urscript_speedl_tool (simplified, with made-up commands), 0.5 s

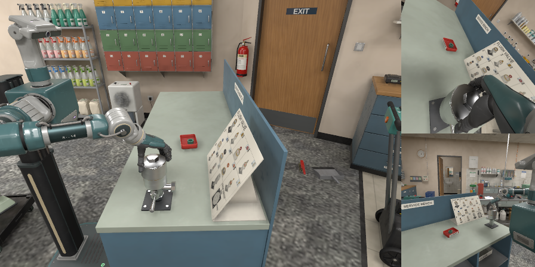R -176 463 668, -1 100 1, 67 0 75, 88, tips 13 -4 125, 21 99 126, 4 98 125, -12 95 122, -27 92 108. Base. Camera 648, 0 46 89, 100 1 0

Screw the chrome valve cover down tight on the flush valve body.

speedl(in_tool([0.000, 0.002, -0.001, 0.00, 0.00, 1.50]), a=5)
rq_move(63)
set_thumb([0.003, 0.001, -0.001])
set_index([0.000, 0.003, -0.001])
set_middle([0.000, 0.000, 0.000])
set_ring([0.000, 0.000, 0.000])
set_little([0.000, 0.000, 0.000])
set_base([0.000, 0.000, 0.000])
